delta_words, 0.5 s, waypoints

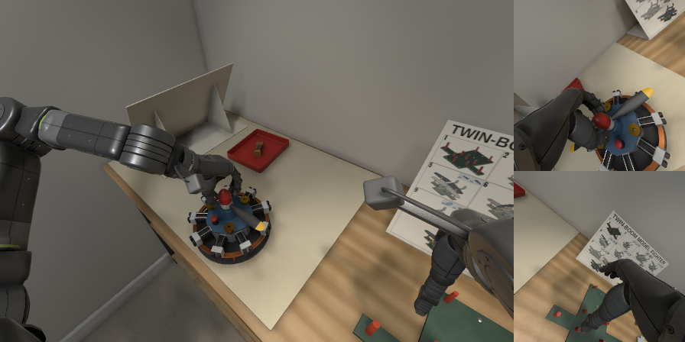R 216 324 137, 0 100 0, 67 0 74, 96, tips 15 -12 123, 21 106 124, 4 106 125, -13 107 122, -28 104 102. L -110 412 362, 0 100 0, -72 0 -70, 37, tips 15 -20 125, 24 -73 125, 7 -73 126, -10 -40 66, -21 -39 60. Base. Camera 1398, -5 68 73, 100 8 0

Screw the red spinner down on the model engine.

R right 1 tipaway 0 L right 2 ccw 62 close 11t500494500i500505500m500506500r500500500l500500499 B500500500
